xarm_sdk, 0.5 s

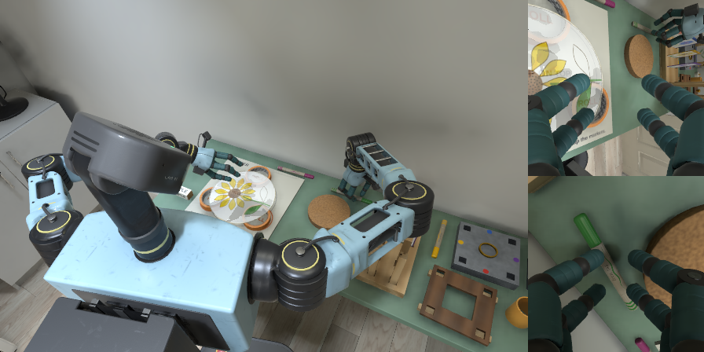R 558 -347 50, 5 -1 -100, -72 70 -4, 20, tips 19 -18 131, 19 18 131, -19 18 131, -19 -18 131. L 490 38 180, 20 -75 -63, -26 -66 71, 45, tips 18 30 131, 19 -31 131, -19 -29 131, -19 29 131. Base. Camera -179 -281 923, 65 21 -73, 20 -97 -10
right.set_servo_cartesian([558.4, -346.5, 50.3, -177.4, 1.9, -134.1])
right.set_gripper_position(152)
right.move_thumb(19.0, -17.9, 131.3)
right.move_index(18.6, 18.3, 130.8)
right.move_middle(-18.6, 18.0, 131.3)
right.move_ring(-18.6, -18.2, 131.1)
left.set_servo_cartesian([490.2, 37.6, 180.2, 131.6, -19.1, -1.2])
left.set_gripper_position(339)
left.move_thumb(18.1, 30.2, 131.4)
left.move_index(18.6, -30.6, 130.7)
left.move_middle(-18.6, -29.4, 130.8)
left.move_ring(-18.6, 29.2, 130.7)
base.move(0.0, 0.0, 0.0)

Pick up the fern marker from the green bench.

right.set_servo_cartesian([568.7, -349.4, 51.5, -179.8, 0.5, -108.0])
right.move_index(18.6, 18.4, 130.5)
right.move_middle(-18.6, 18.4, 131.2)
right.move_ring(-18.6, -17.9, 131.0)
left.set_servo_cartesian([490.2, 37.5, 180.1, 131.6, -19.0, -1.2])
left.move_thumb(18.1, 30.1, 131.4)
left.move_index(18.6, -30.4, 130.7)
left.move_middle(-18.6, -29.3, 130.5)
left.move_ring(-18.6, 29.0, 130.5)
base.move(0.2, 0.1, 0.0)
